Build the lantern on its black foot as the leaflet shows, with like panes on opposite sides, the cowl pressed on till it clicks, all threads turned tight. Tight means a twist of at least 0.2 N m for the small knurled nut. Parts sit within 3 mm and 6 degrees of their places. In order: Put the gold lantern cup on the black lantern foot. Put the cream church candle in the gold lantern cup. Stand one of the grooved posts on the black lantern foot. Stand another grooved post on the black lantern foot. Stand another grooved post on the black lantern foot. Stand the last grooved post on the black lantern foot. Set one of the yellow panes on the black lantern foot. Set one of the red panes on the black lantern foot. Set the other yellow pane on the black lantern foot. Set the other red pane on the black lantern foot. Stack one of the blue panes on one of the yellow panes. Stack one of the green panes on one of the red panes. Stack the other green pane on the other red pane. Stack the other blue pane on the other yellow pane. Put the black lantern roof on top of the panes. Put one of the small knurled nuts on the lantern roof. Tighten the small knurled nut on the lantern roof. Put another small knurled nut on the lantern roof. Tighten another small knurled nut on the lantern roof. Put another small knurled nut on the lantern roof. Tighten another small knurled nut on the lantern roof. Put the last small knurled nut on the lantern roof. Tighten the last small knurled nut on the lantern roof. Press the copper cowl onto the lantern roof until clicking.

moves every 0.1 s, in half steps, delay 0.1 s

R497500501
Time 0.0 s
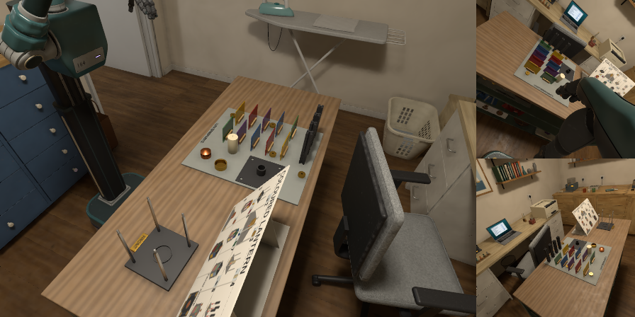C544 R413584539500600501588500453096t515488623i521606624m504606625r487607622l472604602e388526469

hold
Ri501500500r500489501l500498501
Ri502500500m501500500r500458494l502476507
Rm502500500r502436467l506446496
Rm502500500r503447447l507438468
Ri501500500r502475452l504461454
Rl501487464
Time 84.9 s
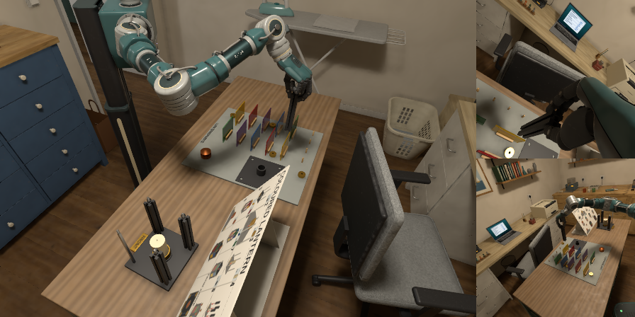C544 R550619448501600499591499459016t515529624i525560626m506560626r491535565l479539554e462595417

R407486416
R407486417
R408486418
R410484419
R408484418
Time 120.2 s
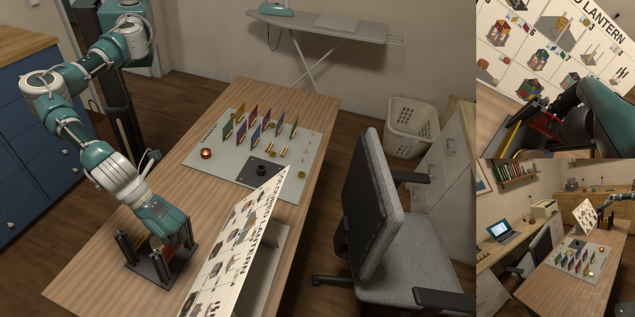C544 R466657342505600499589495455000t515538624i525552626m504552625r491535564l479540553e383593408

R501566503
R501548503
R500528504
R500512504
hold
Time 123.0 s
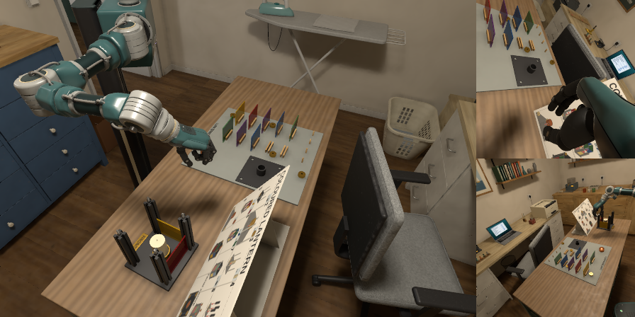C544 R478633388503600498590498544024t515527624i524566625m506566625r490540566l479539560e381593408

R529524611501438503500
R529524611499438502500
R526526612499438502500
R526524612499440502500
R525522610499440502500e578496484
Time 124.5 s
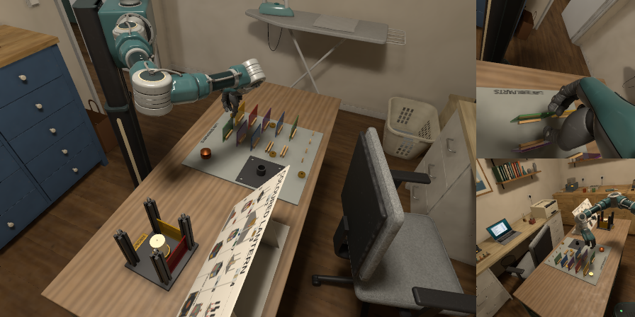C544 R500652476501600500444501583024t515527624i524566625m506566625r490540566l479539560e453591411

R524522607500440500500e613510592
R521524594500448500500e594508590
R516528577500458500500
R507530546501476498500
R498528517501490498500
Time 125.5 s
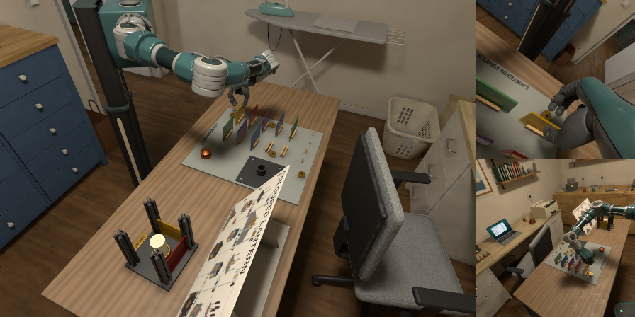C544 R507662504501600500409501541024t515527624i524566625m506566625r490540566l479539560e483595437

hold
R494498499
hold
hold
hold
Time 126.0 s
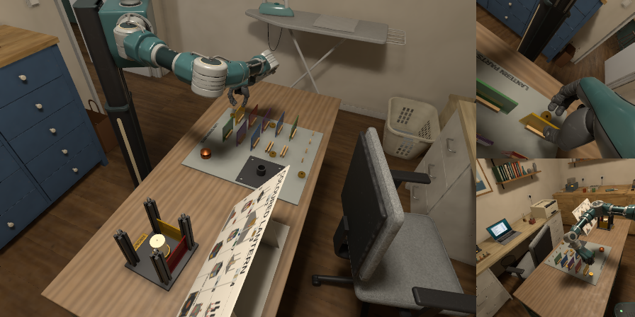C544 R507662504501600500409501541024t515527624i524566625m506566625r490540566l479539560e482595436

R499508502499500502500t500505500i500496500m500495500
R499518502
R498528504t500505500m500495500
R496532503t500505500i500496500m500495500
R496530503t500505500i500496500m500495500
R497522501i500496500m500495500
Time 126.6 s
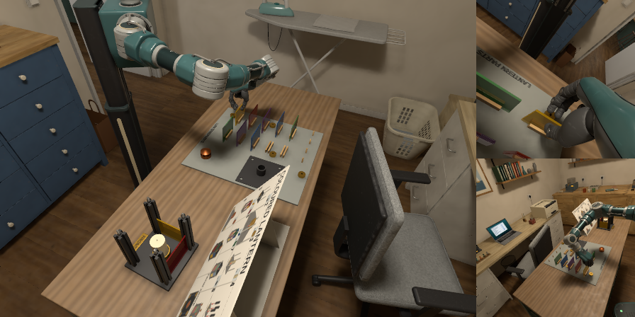C544 R507668504500600500409500541013t515533625i524562625m506561625r490540566l479539560e483597437

R497512501t500505500i500496500m500495500
Rt499505500i500496500m500495500
Rt499505500i500496500m500495500
Rt500500499i500495500m500499499
Rt500500499i500495500m500500499
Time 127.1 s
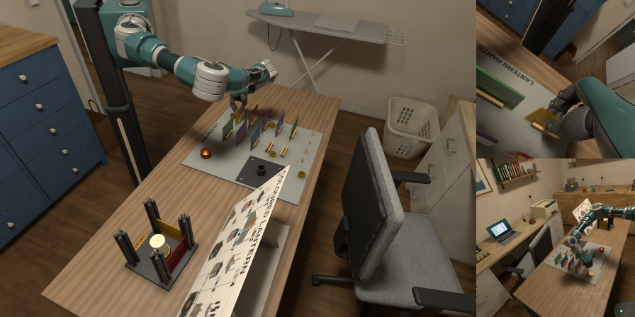C544 R507671504501600500409501541002t515538625i524555625m506554626r490540566l479539560e483599438

R499500502t500507498i499499499m500496498
Rt501517495i498497498m500492497r500500498l500501498
Rt502524491i498494496m499489495r500500497l501500497
Rt502524490i498491496m499488494l501501497
Rt502523491i498490496r500500497l501501497
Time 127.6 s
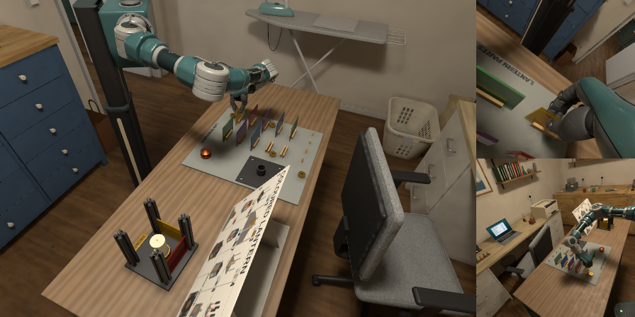C544 R507671504501600500409501541000t515540625i523554625m507554626r490540565l479539558e483599438

Rr500497499
Rm498489495
hold
Rr500498501
Rl500499500
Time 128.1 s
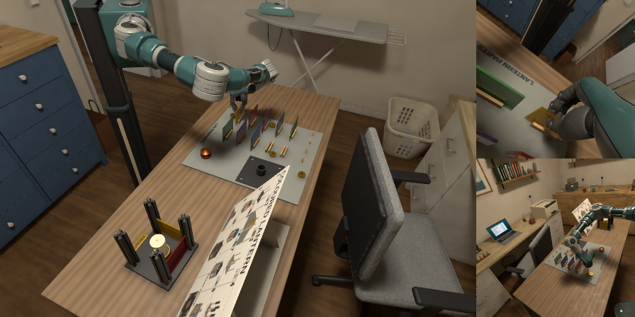C544 R507671504501600500409501541000t515541625i523554625m506554626r490537563l479540555e483599438

Rr500498502
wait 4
R497486501
R497468501e501480498
R497440501
R496414500
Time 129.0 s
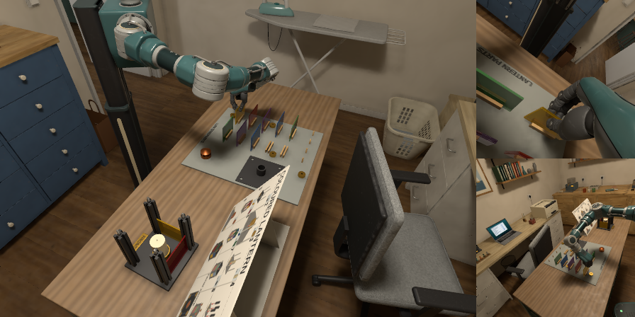C544 R507668504501600500409501541000t515541625i523554625m506554626r490535565l479539555e483597437

R494394490500506500500
R489386472500512500500
R479398446500526500500e446458441
R469418421497538501500
R462444400497548501500
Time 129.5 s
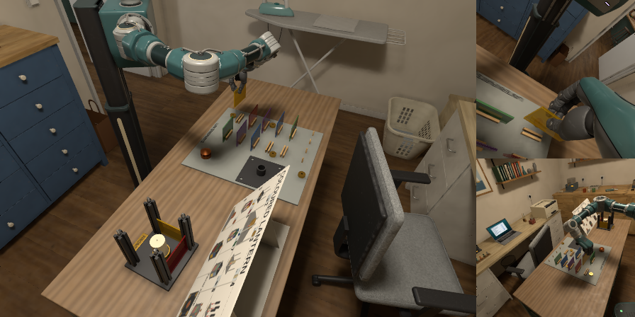C544 R504639496501600500415501553000t515541625i523555625m506554626r490535565l479539555e471585424

R461468388500554500500
R461482383500556500500
R460488385499556502500
R459490387499556502500
R460488385498556499500
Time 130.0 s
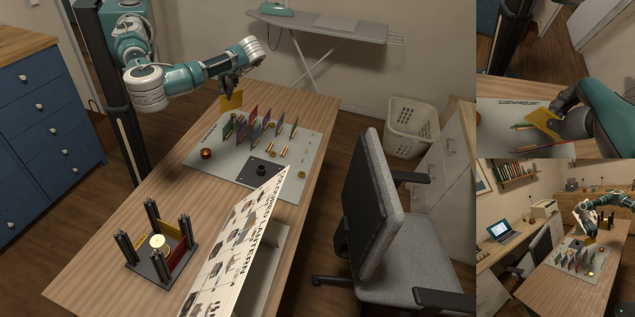C544 R494632465500600500452500588000t515541625i523555625m506554626r490535565l479539555e436590404

R459488383498556499500
R458488384497558501500e382528492
R461490388497562501500e389532500
R463490391498562499500e399528507
R464488399498562499500e410522512
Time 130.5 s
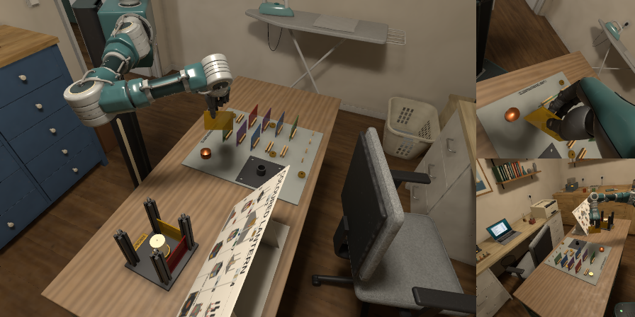C544 R483630433500600500505500600000t515541625i523555625m506554626r490535565l479539555e404597402

R467490407498562499500e424518515
R472490415498562499500e432516516
R474492421498564499500
R475492428498564499500
R478492434498562499500
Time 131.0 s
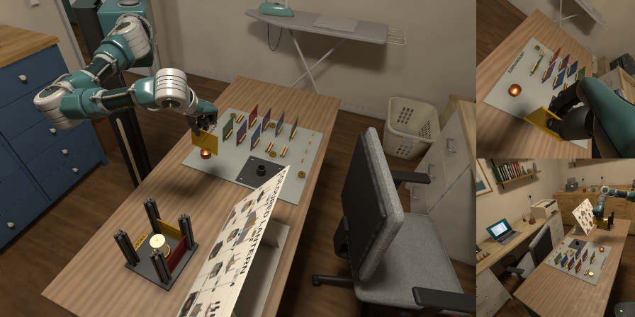C544 R476628411500600499554500584000t515541625i523555625m506554626r490535565l479539555e389600406

R479492441498562499500
R482494445498562499500e458502518
R481494447498562499500e463504518
R484494446498562499500
R484494446498564499500
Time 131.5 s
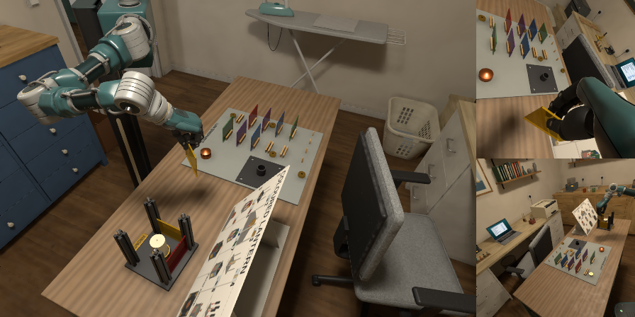C544 R470626394500600499592501540000t515541625i523555625m506554626r490535565l479539555e377601411

R481494447498564499500
R481494447498562499500
R483494447498562499500e479488512
R484494446496564498500e485486508
R484494446497564496500e491482505
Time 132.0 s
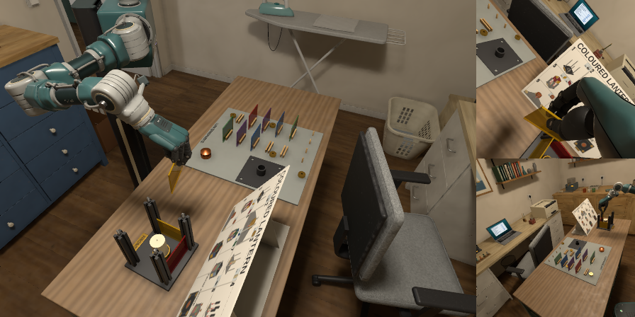C544 R464625378500600499598500483000t515541625i523555625m506554626r490535565l479539555e369597415

R484494446499562497500e497484501
R484494446498562499500
R484494446498564499500
R484494446498564499500
R484494446498564499500
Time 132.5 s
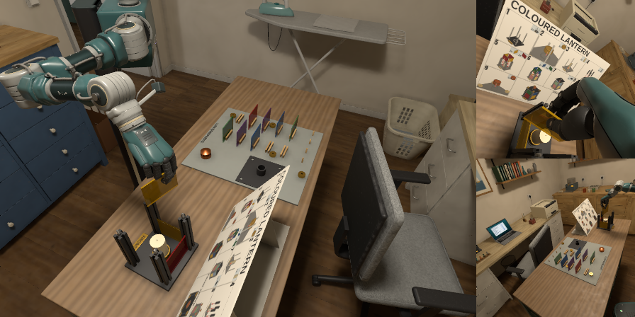C544 R459624363500600498572499431000t515541625i523555625m506554626r490535565l479539555e368591415

R484494446498564499500e531486482
R484494446499562497500
R484494446499562497500
R483494447498564499500
R483494447498564499500
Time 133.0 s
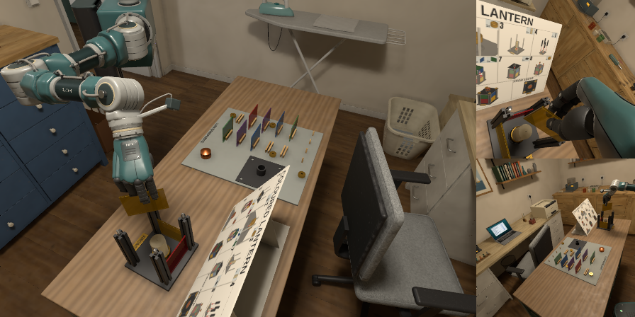C544 R454622347500600498523498403000t515541625i523555625m506554626r490535565l479539555e375587411

R484494446498564499500
R484496446498562499500
R487506454498556499500
R489514464500546500500
R492522479500526500500
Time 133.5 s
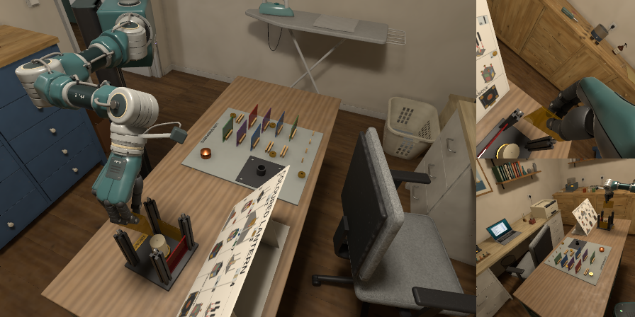C544 R450622333500600497466497406000t515541625i523555625m506554626r490535565l479539555e388584406

R496526494
R498516504498502499500
R500504504
R501500503500500500500
hold
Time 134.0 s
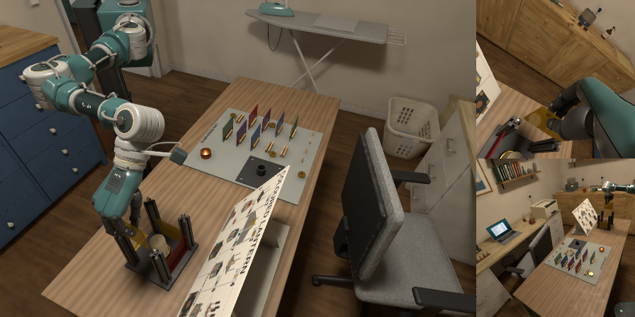C544 R448626330500600496455497411000t515541625i523555625m506554626r490535565l479539555e392584405

hold
R500504504501498503500
R502508505
R504512506501498503500
R505512504501496503500
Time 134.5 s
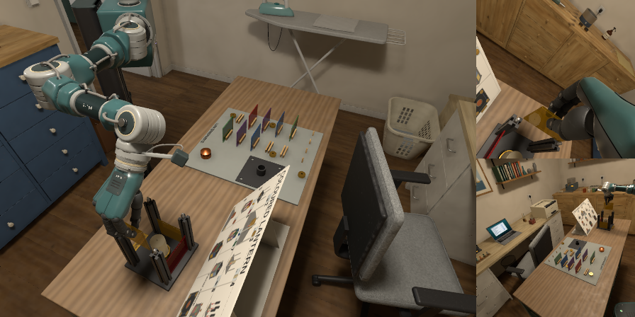C544 R449628330499600497456497410000t515541625i523555625m506554626r490535565l479539555e392584405

R505514504500496504500e513510495
R504514506500496504500
R502512505501498503500
R500510504
R501512503
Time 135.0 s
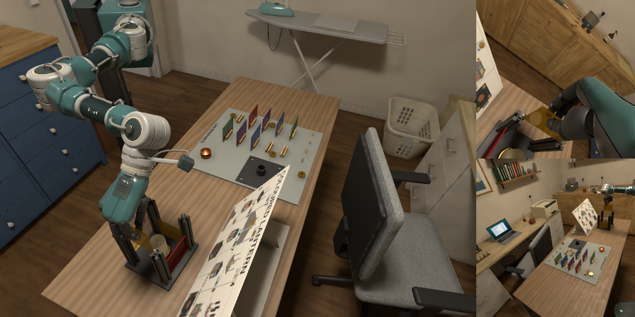C544 R449631331496600498459496409000t515541625i523555625m506554626r490535565l479539555e393586404

R501512503
R501510503
R501508503
hold
hold
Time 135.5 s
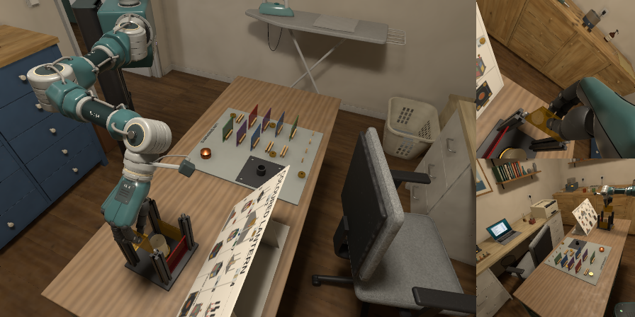C544 R450635330496600498459496409000t515541625i523555625m506554626r490535565l479539555e393586404

hold
hold
R500498504
R502498505
hold
hold
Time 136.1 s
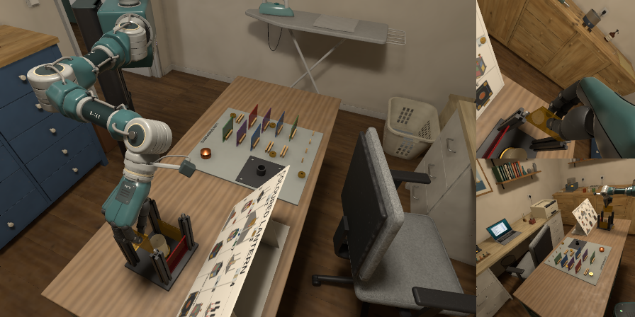C544 R450635331496600498459496409000t515541625i523555625m506554626r490535565l479539555e393586404

hold
R499508502
R499520502
R499536502501500498500
R497550501
R497562501
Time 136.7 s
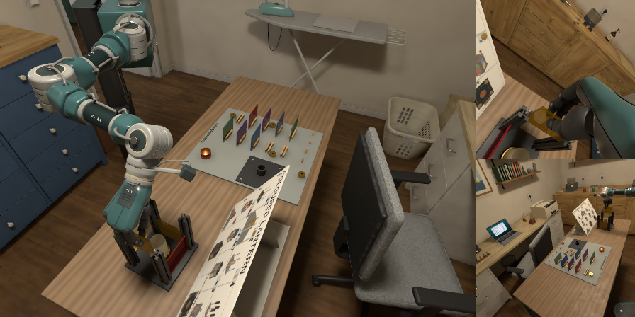C544 R450639331496600498459497409000t515541625i523555625m506554626r490535565l479539555e393586404

R500572504
R500578504
R501576503
R499572502
R501566503e525516494
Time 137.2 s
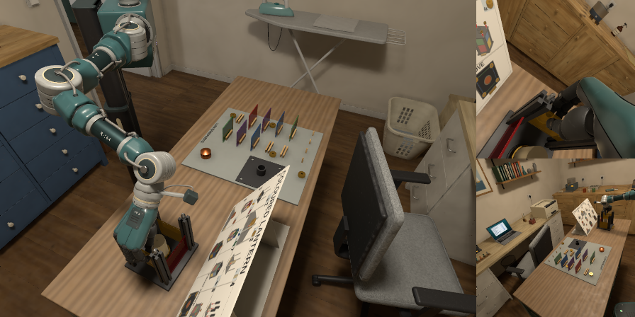C544 R449659330496600498459497409000t515541625i523555625m506554626r490535565l479539555e396588404

R498546504
R500526504
R498512504
hold
hold
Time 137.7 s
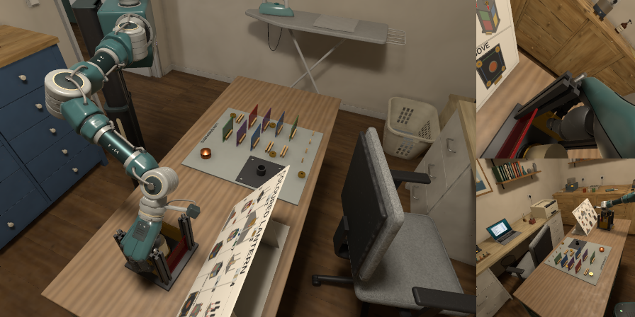C544 R449670331496600498459496409000t515541625i523555625m506554626r490535565l479539555e399590403

R499500502t502517494i498492497m500491496r500499501
Rt500506498i499497499m500497499
R501498503t500499500i500501500m500501500r500500499
R501496503t500499500i500501500r500501499
R500488504t500499500i500502500m500502500
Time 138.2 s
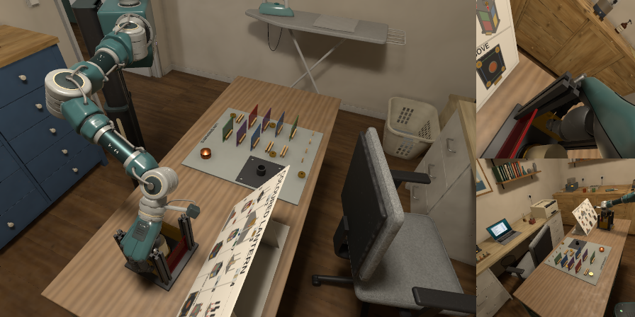C544 R450669330496600498459496409002t515539625i523556625m506555627r490534565l479539555e399590403

R498474504t500498500i500503500m500502500
R498454504t500494499i500506500m500506499r500501500l500500501
R498438504t500489499i501511500m500510499r500502500l500500502
R499424502i501508500r500503499l500500503
R499414502r500502500l500500502
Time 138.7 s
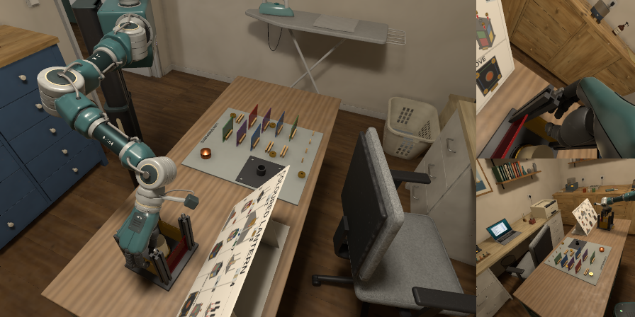C544 R449659331497600498459497409017t515531624i523564625m506563626r490536565l479539556e396589404

R501410503r500502500l500500502
R499412502e495496502
R499418502e500500500
R498428504r500501501l500500501
R499448502
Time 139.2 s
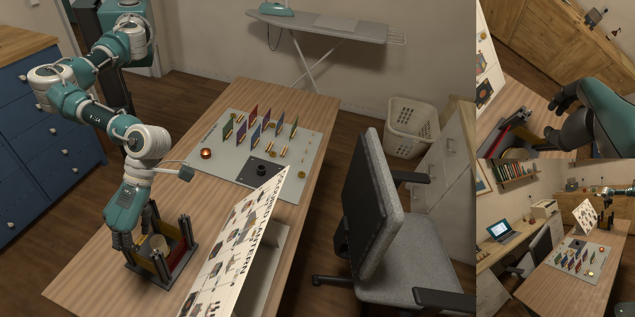C544 R449636330497600498459497409024t515527624i524567625m506566626r490539564l479539559e393587404

R501468503r500501501
R501484503
hold
hold
hold
R500494504
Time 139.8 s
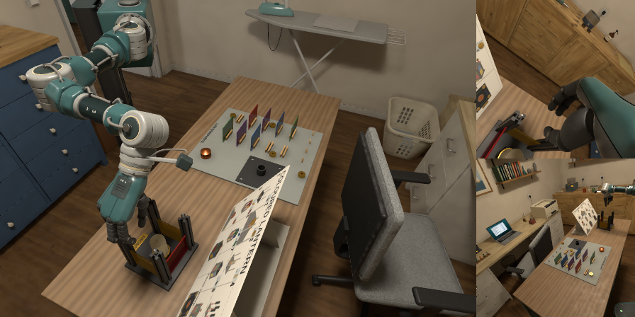C544 R449630330497600498459497409025t514527624i524567625m506566626r490539566l479539559e393586404

R500482504e505486498
R501466503e504468500
R501454503e505456498
R499444502e505454498
R501444503e505454498
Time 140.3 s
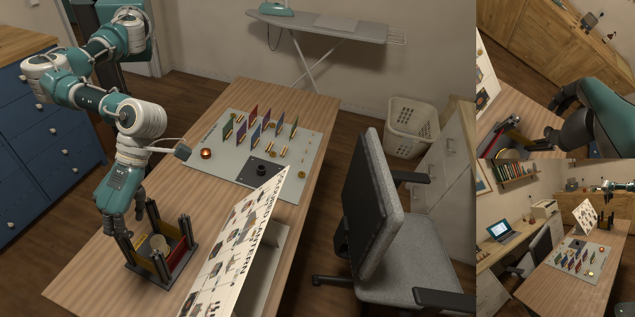C544 R449622331497600498459497409025t514527624i524567625m506566626r490539566l479539559e393580404

R501450503e505454498
R501454503e505454498
R499462502e504454497
R500476504e505468498
Re504484500
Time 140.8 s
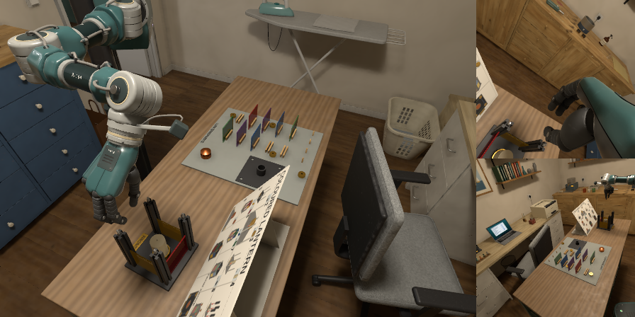C544 R449610330497600498459497409025t514527624i524567625m506566626r490539566l479539559e393567404

Re504498500
hold
R499496502
hold
B499499504
B496495516
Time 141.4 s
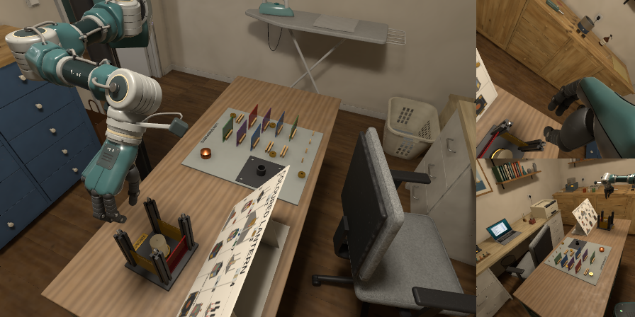C544 R449610330497600498459497409025t514527624i524567625m506566626r490539566l479539559e393565405

B492490533
B488485550
B486481561
B485479566
B486480563
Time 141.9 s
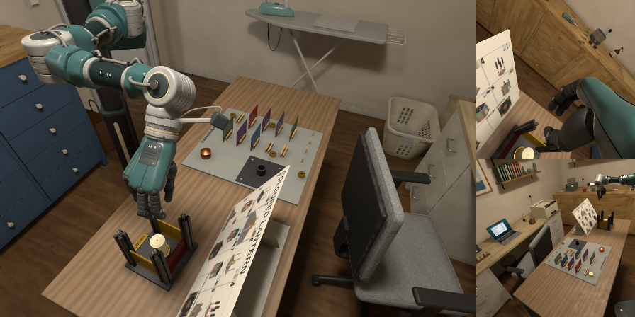C544 R471610333497600498471497404025t514527624i524567625m506566626r490539566l479539559e406565399

B488483555
B491488542
B495493524
hold
hold
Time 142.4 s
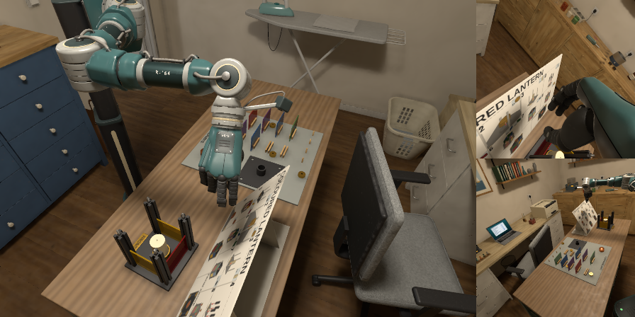C544 R501610342497600497489497401025t514527624i524567625m506566626r490539566l479539559e424565394

hold
hold
hold
hold
hold
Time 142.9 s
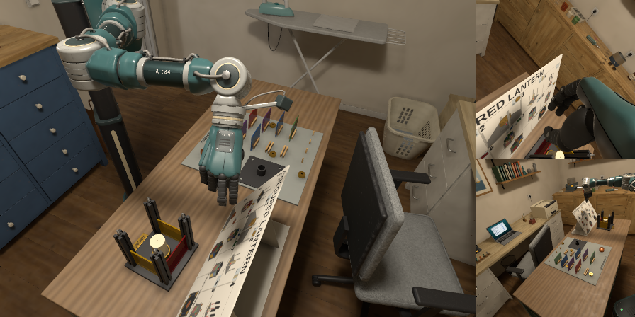C544 R500610341497600497489497401025t514527624i524567625m506566626r490539566l479539559e424565394

hold
R498484504
R500474509500494500500
R501482529500478500500
R504498553502460501500
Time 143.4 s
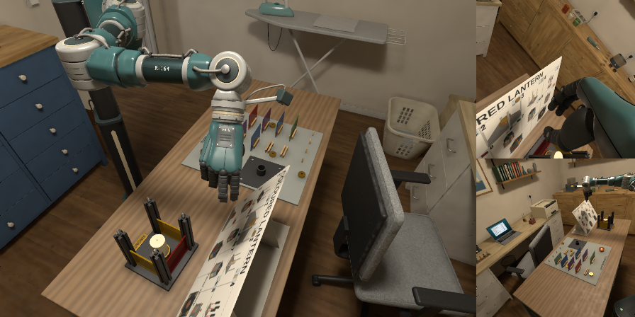C544 R500607342497600497492497400025t514527624i524567625m506566626r490539566l479539559e423565394

R506512570502448501500
R509520578502440501500
R509524582502436501500
R509524582502436501500
R509526582504436502500e465516503
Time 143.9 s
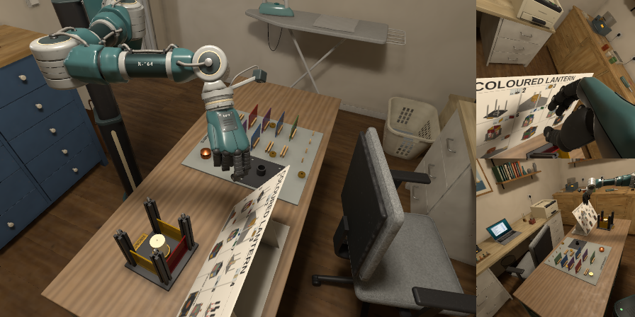C544 R503611361498600497542498409025t514527624i524567625m506566626r490539566l479539559e411565395

R510526580504436502500e470518503
R510524580502436501500e479516503
R510524580502436501500
R511524583504436500500
R510526580504436500500
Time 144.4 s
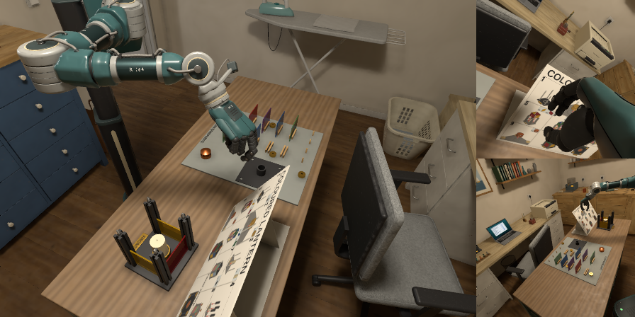C544 R506619384498600498589501454025t514527624i524567625m506566626r490539566l479539559e402568396

R510526580502436501500e498518499
R510526580502436501500
R512524581502436501500
R510524580503436499500
R509524582503436499500e529526496
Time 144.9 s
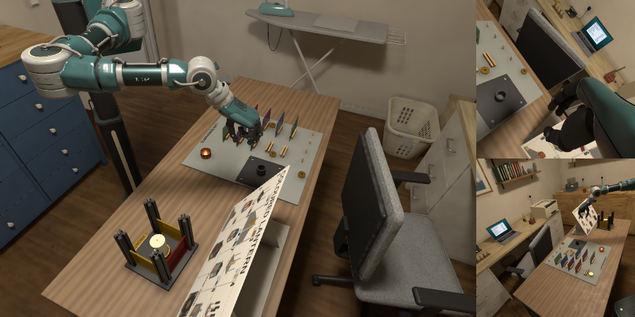C544 R509625403499600498600501505025t514527624i524567625m506566626r490539566l479539559e403571396

R510524580502436501500
R510524580502436501500
R510526580502436501500
R510526580502436501500
R510524580502436501500e563518499
